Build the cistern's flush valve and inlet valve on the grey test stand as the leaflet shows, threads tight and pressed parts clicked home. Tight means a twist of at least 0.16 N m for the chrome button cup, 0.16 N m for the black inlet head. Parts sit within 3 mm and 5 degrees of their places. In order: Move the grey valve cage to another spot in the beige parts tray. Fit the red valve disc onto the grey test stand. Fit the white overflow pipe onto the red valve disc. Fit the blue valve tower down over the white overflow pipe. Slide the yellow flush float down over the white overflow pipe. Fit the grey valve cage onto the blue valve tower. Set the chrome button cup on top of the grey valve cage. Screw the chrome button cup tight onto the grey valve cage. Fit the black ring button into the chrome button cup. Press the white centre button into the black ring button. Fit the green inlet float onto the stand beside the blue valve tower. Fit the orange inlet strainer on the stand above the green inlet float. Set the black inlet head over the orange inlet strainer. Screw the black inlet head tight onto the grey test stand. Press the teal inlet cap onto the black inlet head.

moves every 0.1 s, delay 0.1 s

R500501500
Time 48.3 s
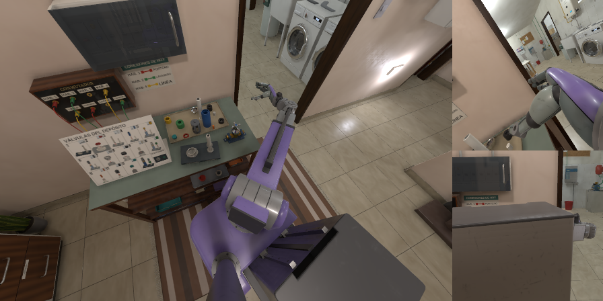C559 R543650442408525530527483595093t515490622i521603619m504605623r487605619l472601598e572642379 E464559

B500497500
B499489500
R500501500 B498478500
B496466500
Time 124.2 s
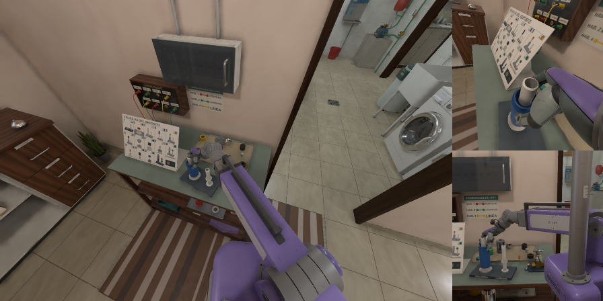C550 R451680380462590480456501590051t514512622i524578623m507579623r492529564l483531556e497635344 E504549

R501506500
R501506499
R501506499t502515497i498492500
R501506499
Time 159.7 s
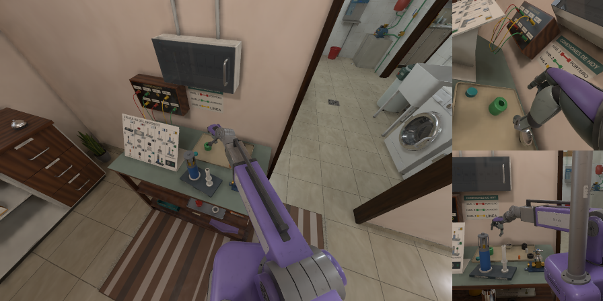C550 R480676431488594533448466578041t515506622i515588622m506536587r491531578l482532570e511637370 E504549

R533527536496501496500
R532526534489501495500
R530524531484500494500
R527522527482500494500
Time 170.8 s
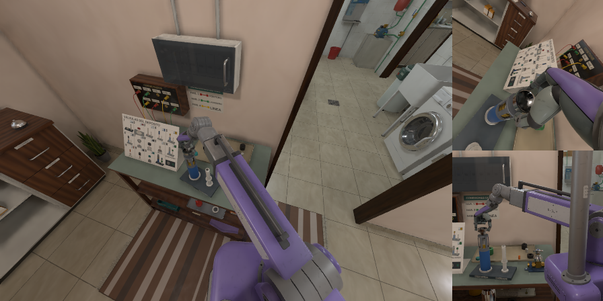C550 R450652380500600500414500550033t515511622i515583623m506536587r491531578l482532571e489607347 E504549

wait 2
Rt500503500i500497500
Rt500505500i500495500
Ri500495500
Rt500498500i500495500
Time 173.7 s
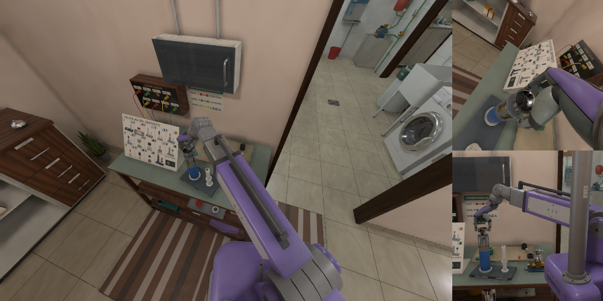C550 R450652380500600500414500550032t502511623i527578623m506537586r492531578l482532570e489607348 E504549

Rt494508500i505492500r499501502
Rt501508500i498493500l500501502
Rt504508500i496493500r500501501
Rt505504500m499501501r500501501
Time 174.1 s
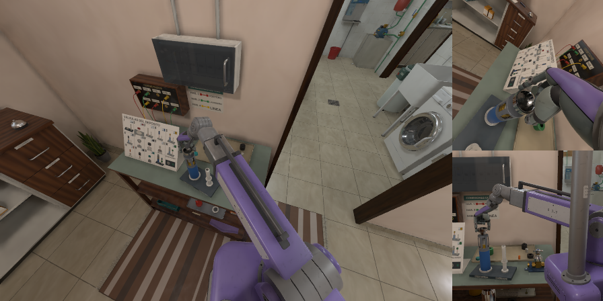C550 R450652380500600500414500550018t493521622i535569623m506537588r491532581l482533572e489607347 E504549

Rt505502500i496497500
Rt507501500i494498500m500501501r500500501
Rt509500500i492499499
Rt511500500i491499499m500500501
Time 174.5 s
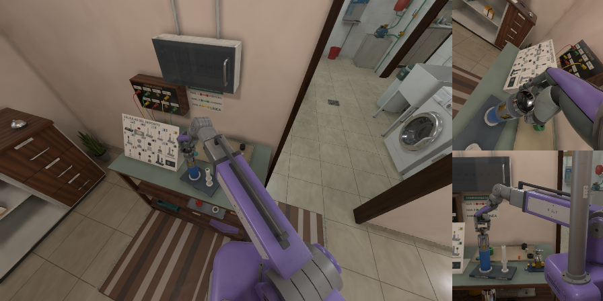C550 R450652380500600500414500550021t497519622i532571623m506538589r491533582l482533572e489607347 E504549

Rt512501500i490499499l500500501
Rt512502500i490498500
Rt511503500i491497500
Rt509504499i493496500
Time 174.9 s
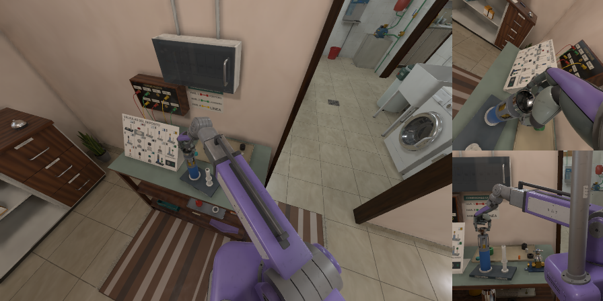C550 R450652380500600500414500550028t508514623i520576623m506538590r491533582l482533573e489607347 E504549

Rt505499500i496501500
Rt503498500i498504500
Rt501497500i500504500
Rt495498500i506503500
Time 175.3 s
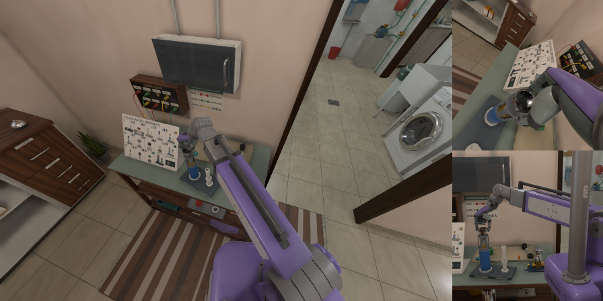C550 R450652380500600500414500550031t514512623i515578623m506538590r491533582l482533573e489607347 E504549

Rt487499500i514499500
Rt481504500i519495500
Rt482507500i517492500
Rt490508500i508492500
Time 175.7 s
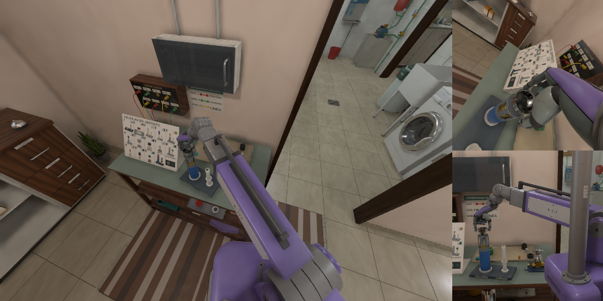C550 R450652380500600500414500550030t498512623i532577623m506538590r491533582l482533573e489607347 E504549

Rt499509500i501492500
Rt504508500i496492500
Rt505506500
Rt505503500i496496500
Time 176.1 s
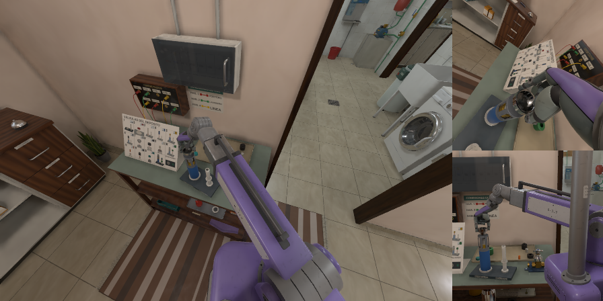C550 R450652380500600500414500550018t494521623i535569623m506538590r491533582l482533573e489607347 E504549

Rt506502500i495498500
Rt508501500i493499500
Rt510500500i491499500
Rt512500500i490499500
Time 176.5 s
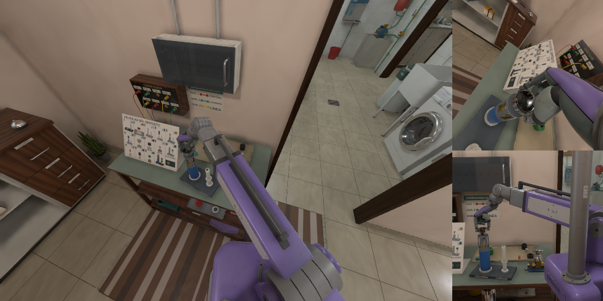C550 R450652380500600500414500550022t498518622i531572624m506538590r491533582l482533573e489607347 E504549

Rt513501499i490498499
Rt512503499i491497499
Rt510504499i492496499
Rt506499500i495501500
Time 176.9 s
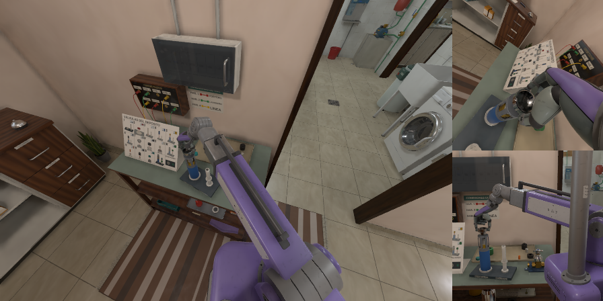C550 R450652380500600500414500550028t510514622i518576623m506538590r491533582l482533573e489607347 E504549

Rt504498500i498503500
Rt502497500i499504500
Rt498498500i503503500
Rt489498500i510501500
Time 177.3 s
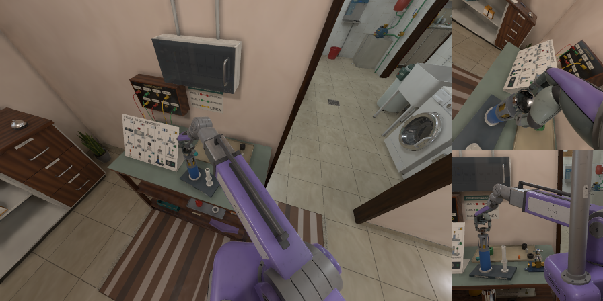C550 R450652380500600500414500550032t515511622i515579623m506538590r491533582l482533573e489607348 E504549

Rt482502500i517496500
Rt480506500i518493500
Rt487508500i512492500
Rt496509500i504492500
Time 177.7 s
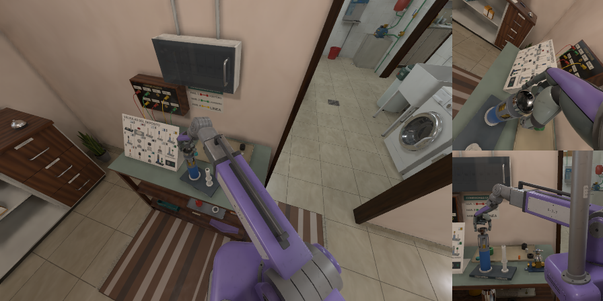C550 R450652380500600500414500550028t495514622i534575623m506538590r491533582l482533573e489607348 E504549

Rt503509500i498492500
Rt505508500i496493500
Rt505504500i496496500
Rt506502500i496497500
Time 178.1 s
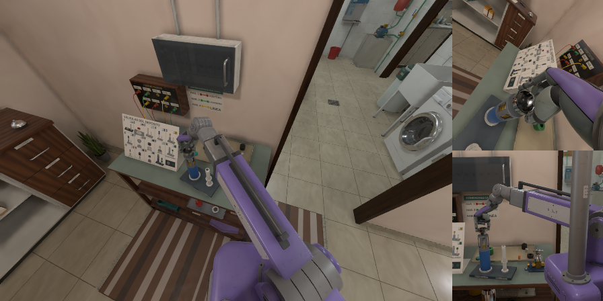C550 R450652380500600500414500550017t494521622i535569623m506538590r491533582l482533573e489607347 E504549

Rt508501500i494499500
Rt509501500i492499499
Rt511501500i490500499
Rt512501500i490499499
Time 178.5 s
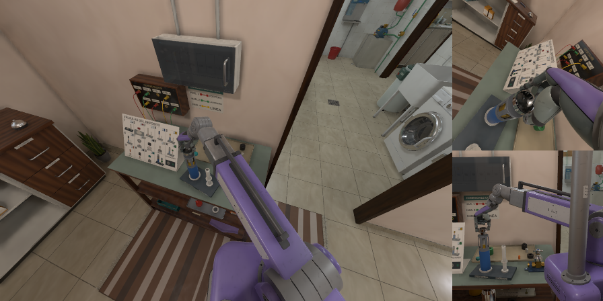C550 R450652380500600500414500550023t500517622i529573624m506538590r491533582l482533573e489607347 E504549

Rt512502500i490498500
Rt511503500i492496500
Rt509504500i494495500
Rt505499500i497501500
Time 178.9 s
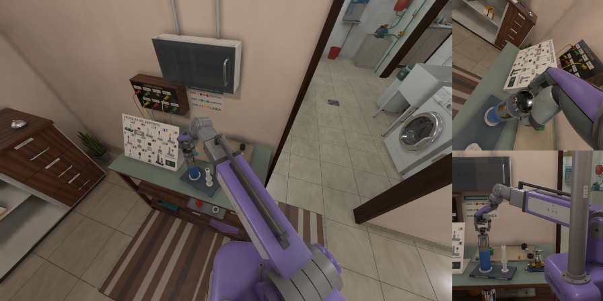C550 R450652380500600500414500550028t512514623i517576623m506538590r491533582l482533573e489607347 E504549

Rt503497500i499504500
Rt500497500
Rt493498500i507502500
Rt485501499i515499500
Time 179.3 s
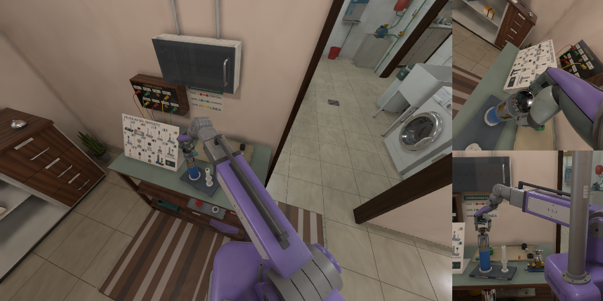C550 R450652380500600500414500550033t514511623i516579623m506538590r491533582l482533573e489607347 E504549

Rt480505500i519494500
Rt484508500i515492500
Rt492508500i506492500
Rt500508500i499492500
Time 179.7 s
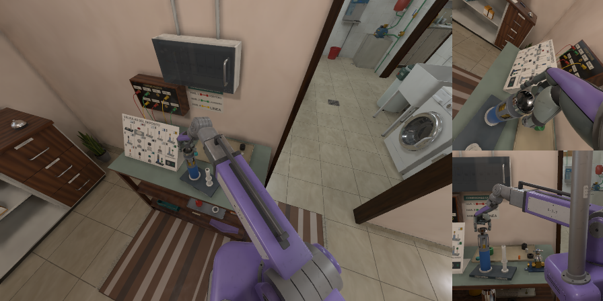C550 R450652380500600500414500550025t493516623i536573623m506538590r491533582l482533573e489607347 E504549

Rt504508500i496493500
Rt505505500
Rt505503500i496496500
Rt507502500i495498500
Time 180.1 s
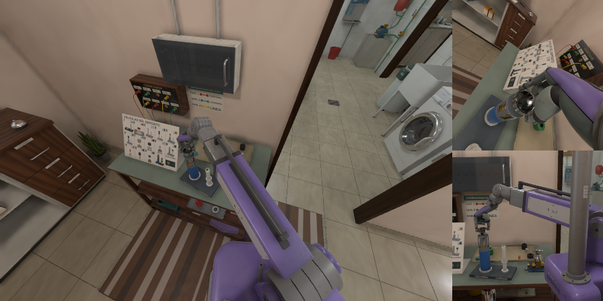C550 R450652380500600500414500550018t494521622i535569623m506538590r491533582l482533573e489607348 E504549

Rt509501500i493499500
Rt511500500i491499499
Rt512501500i490499499
Rt512502499i490498499
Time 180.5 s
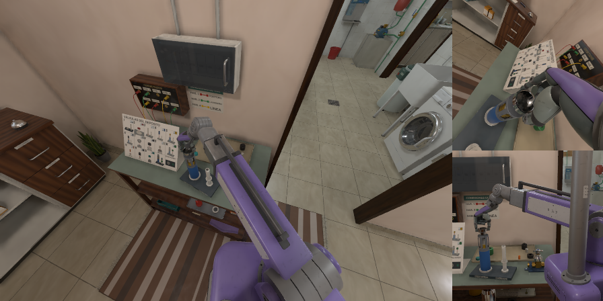C550 R450652380500600500414500550025t501516622i527574623m506538590r491533582l482533573e489607348 E504549

Rt512503500i491497500
Rt510504499i493496500
Rt506499500i496500500
Rt503498500i498503500
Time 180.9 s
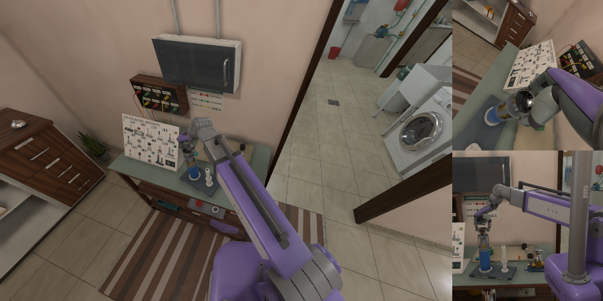C550 R450652380500600500414500550029t513514622i516577623m506538590r491533582l482533573e489607347 E504549

Rt502497500i499504500
Rt497498500i504503500
Rt488499500i512500500
Rt481503500i518495500
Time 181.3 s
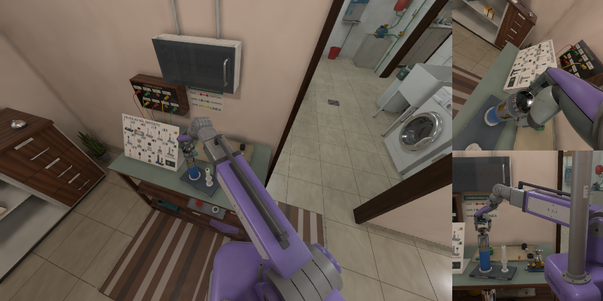C550 R450652380500600500414500550034t513511623i518580623m506538590r491533582l482533573e489607347 E504549

Rt481507500i518492500
Rt489508500i510492500
Rt497508500i502493500
Rt503508500i497493500
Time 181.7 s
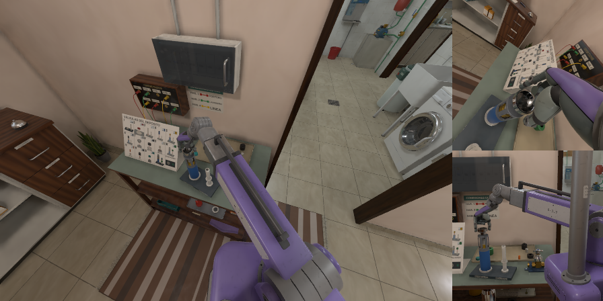C550 R450652380500600500414500550023t492517623i537572623m506538590r491533582l482533573e489607347 E504549

Rt504507500i496493500
Rt505504500i496496500
Rt506502500i495497500
Rt508501500i494499500
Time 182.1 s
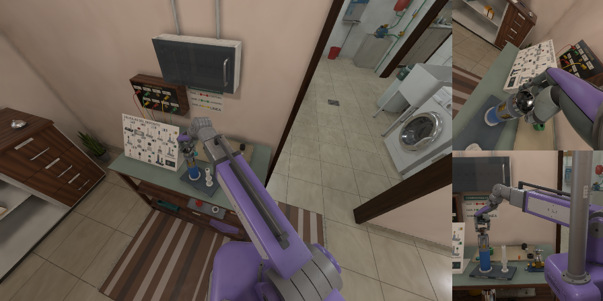C550 R450652380500600500414500550019t495520622i534570623m506538590r491533582l482533573e489607347 E504549

Rt510501500i492499500
Rt512501500i491499499
Rt513501499i490498499
Rt512502499i490497499
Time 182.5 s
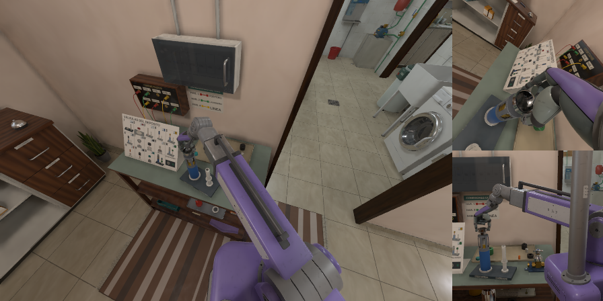C550 R450652380500600500414500550027t505515622i524575623m506538590r491533582l482533573e489607347 E504549

Rt511504500i491496500
Rt508505500
Rt504499500i497502500
Rt502498500i499504500
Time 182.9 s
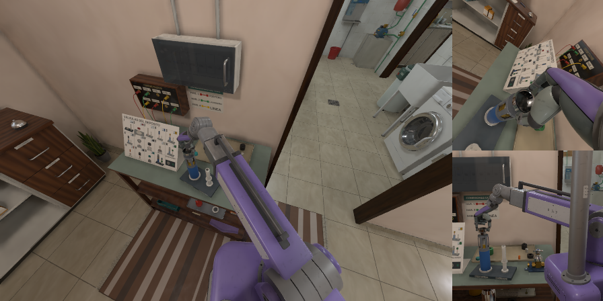C550 R450652380499600500414500550029t514513623i515577623m506538590r491533582l482533573e489607347 E504549

Rt500497500i502504500
Rt492497500i509502500
Rt483501500i516497500
Rt480506500i519493500
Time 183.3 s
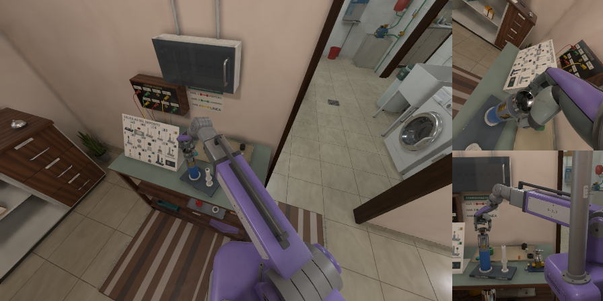C550 R450652380500600500414500550034t506510623i524579624m506538590r491533582l482533573e489607348 E504549

Rt485509500i513492500
Rt494509500i505492500
Rt502508500i499493500
Rt505507500i496493500
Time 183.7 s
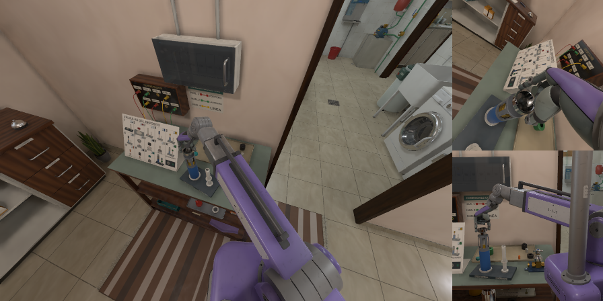C550 R450652380500600500414500550019t493520623i536570623m506538590r491533582l482533573e489607347 E504549

Rt505504500
Rt505503500i496497500
Rt507502500i494498500
Rt509501500i492499500
Rt511500500i491499499
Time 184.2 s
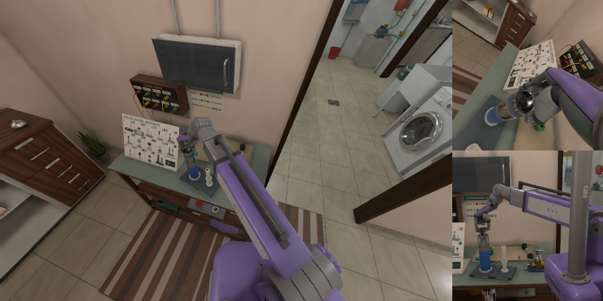C550 R450652380500600500414500550021t496519622i532571624m506538590r491533582l482533573e489607348 E504549

Rt512501500i490499499
Rt513502499i490498499
Rt512503500i491497500
Rt510504500i493496500
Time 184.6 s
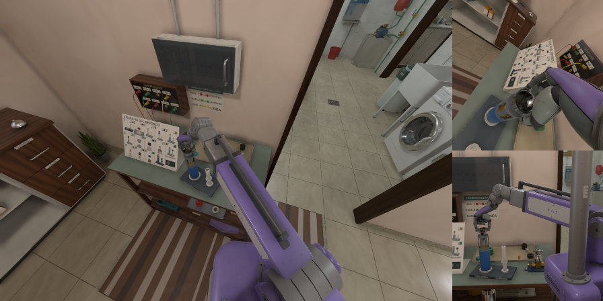C550 R450652380500600500414500550028t508514622i520576623m506538590r491533582l482533573e489607347 E504549

Rt505499500i496501500
Rt503498500i498504500
Rt501498500i500504500
Rt495498500i506502500
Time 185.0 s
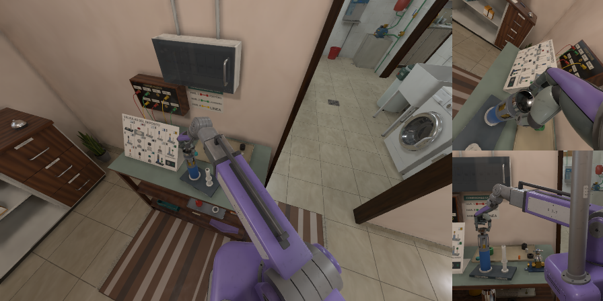C550 R450652380500600500414500550032t514512623i515579623m506538590r491533582l482533573e489607347 E504549

Rt487500500i514499500
Rt481504500i519495500
Rt482507500i517493500
Rt490508500i508492500
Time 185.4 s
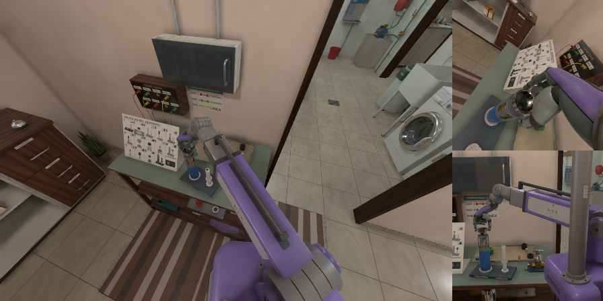C550 R450652380500600500414500550030t498512623i532577623m506538590r491533582l482533573e489607347 E504549

Rt499508500i501492500
Rt504508500i496492500
Rt505506500
Rt505503500i496496500
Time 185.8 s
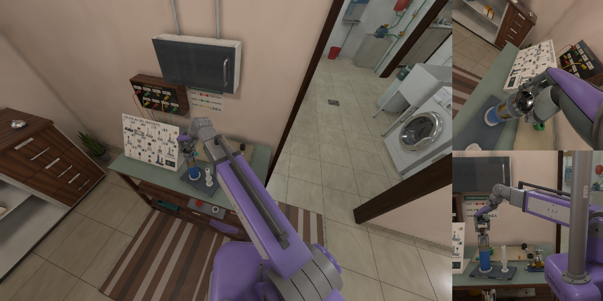C550 R450652380500600500414500550018t494521623i535569623m506538590r491533582l482533573e489607348 E504549

Rt506502500i495498500
Rt508501500i493499500
Rt510500500i491499500
Rt512500499i491499499
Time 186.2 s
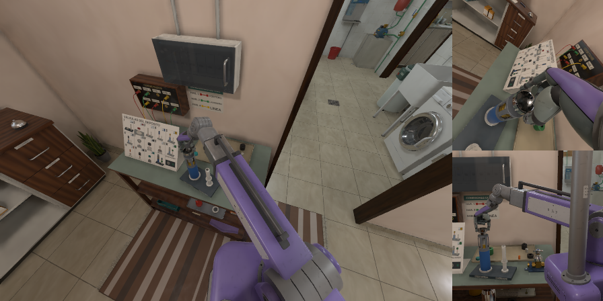C550 R450652380500600500414500550023t499517623i529572624m506538590r491533582l482533573e489607347 E504549

Rt512501499i490498499
Rt512503499i491497499
Rt510504500i492496500
Rt507500500i495501500
